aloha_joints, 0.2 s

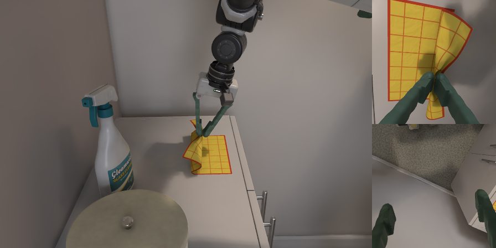R joints 163 -4 -91 93 -84 41 -171, 431 52 1172, 0 0 -100, 0 100 0, 124. L joints -38 141 46 95 -58 -2 107, 652 418 870, 22 16 -96, 56 79 26, 2. Torso joints 393. Camera 40 877 1298, 74 -49 -47, -56 -82 -3
[-0.663, 2.458, 0.802, 1.650, -1.007, -0.039, 1.867, 0.01, 2.842, -0.067, -1.585, 1.617, -1.458, 0.713, -2.993, 1.00, 0.393]

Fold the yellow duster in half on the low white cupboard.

[-0.720, 2.473, 0.878, 1.730, -1.088, -0.180, 1.959, 0.03, 2.843, -0.067, -1.585, 1.615, -1.459, 0.714, -2.994, 1.00, 0.392]
